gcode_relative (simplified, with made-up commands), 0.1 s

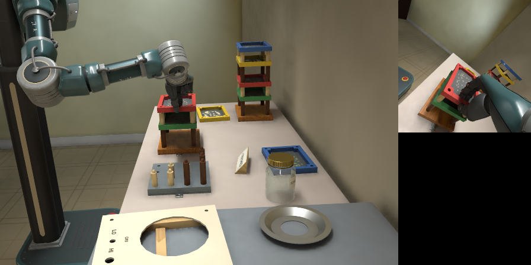R 424 -219 151, 4 23 -97, 9 97 23, 7, tips 15 35 124, 24 57 126, 5 58 125, -10 43 56, -22 42 51. Base. Camera 414 -1373 469, 6 94 -33, 100 -8 -4

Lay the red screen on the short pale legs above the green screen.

G91 G1 X0.0 Y0.0 Z-0.5 A0.0 B0.0 C0.0 S0.0
